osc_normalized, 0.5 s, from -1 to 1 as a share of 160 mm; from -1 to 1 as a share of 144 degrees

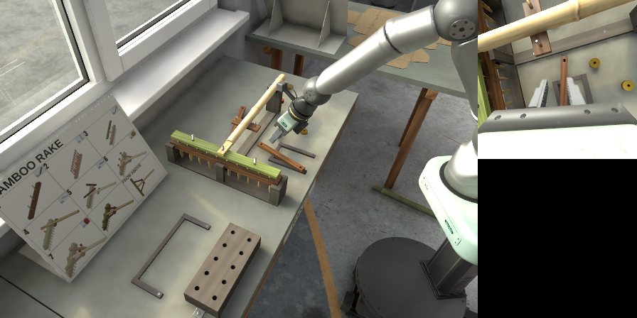R 556 -219 94, 39 -22 -89, -67 -73 -11, 34. Camera 743 625 878, -6 -69 -72, -100 8 0

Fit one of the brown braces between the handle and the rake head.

[-0.089, 0.046, -0.206, 0.052, 0.028, -0.024, 0.38]
